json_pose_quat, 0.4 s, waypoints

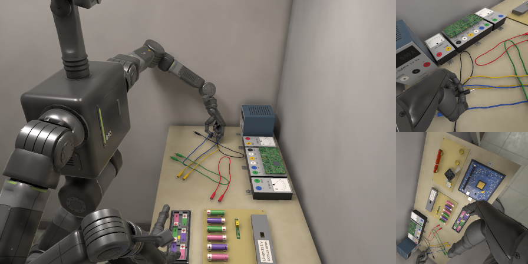R 301 -263 252, 19 94 -29, 23 -33 -92, 96, tips 15 -12 123, 21 106 124, 4 106 125, -13 107 122, -28 104 102. L 309 502 40, -31 -34 -89, -95 12 28, 0, tips 18 -35 106, 19 -56 108, 6 -45 64, -11 -43 57, -22 -42 51. Base. Camera 441 -748 835, -13 84 -52, 99 16 1
{"right": {"position": [0.301, -0.263, 0.252], "rotation": [0.577, -0.803, -0.039, -0.144], "gripper": 0.096, "thumb": [0.015, -0.012, 0.123], "index": [0.021, 0.106, 0.124], "middle": [0.004, 0.106, 0.125], "ring": [-0.013, 0.107, 0.122], "little": [-0.028, 0.104, 0.102]}, "left": {"position": [0.309, 0.502, 0.040], "rotation": [0.234, 0.663, -0.711, 0.020], "gripper": 0.000, "thumb": [0.018, -0.035, 0.106], "index": [0.019, -0.056, 0.108], "middle": [0.006, -0.045, 0.064], "ring": [-0.011, -0.043, 0.057], "little": [-0.022, -0.042, 0.051]}, "base": [0.000, 0.000, 0.000]}

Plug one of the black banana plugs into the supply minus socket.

{"left": {"position": [0.329, 0.507, 0.040], "rotation": [0.232, 0.816, -0.525, 0.064], "thumb": [0.018, -0.039, 0.104], "index": [0.020, -0.051, 0.106], "middle": [0.007, -0.044, 0.064], "ring": [-0.010, -0.042, 0.057], "little": [-0.021, -0.041, 0.051]}}
